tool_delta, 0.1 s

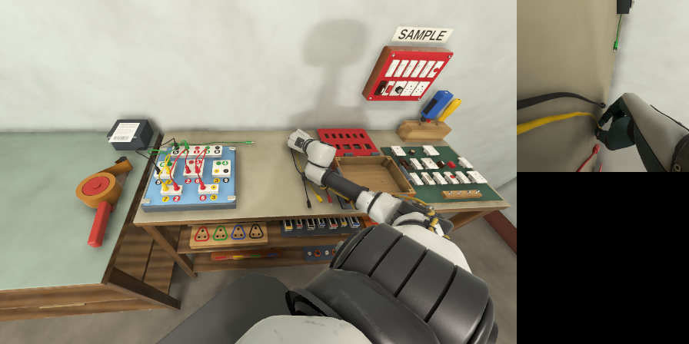R 208 566 640, 37 60 71, -87 -5 50, 0, tips 15 38 124, 17 55 125, 6 44 67, -10 41 60, -22 41 54. Base. Head -38 46. Camera 578, 4 77 64, 100 -5 0

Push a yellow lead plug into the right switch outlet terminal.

R489502492501512499500t500502499i500498500m500500501r500500500l500500500
